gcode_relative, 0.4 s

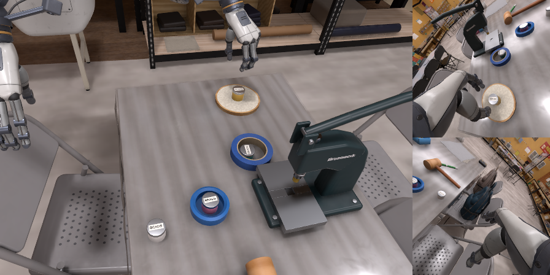R 531 3 218, 0 0 -100, 100 0 0, 96, tips 15 -12 123, 21 106 124, 4 106 125, -13 107 122, -28 104 102. L 290 505 140, 1 0 -100, -90 -43 -1, 46, tips 15 -16 124, 24 -77 125, 6 -78 126, -10 -40 65, -22 -39 59. Camera 1001 202 628, -65 21 -73, 24 97 7

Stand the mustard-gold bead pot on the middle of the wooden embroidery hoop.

T2 G91 G1 X-4.5 Y-7.1 Z8.1 A0.0 B0.0 C0.0 S46.5
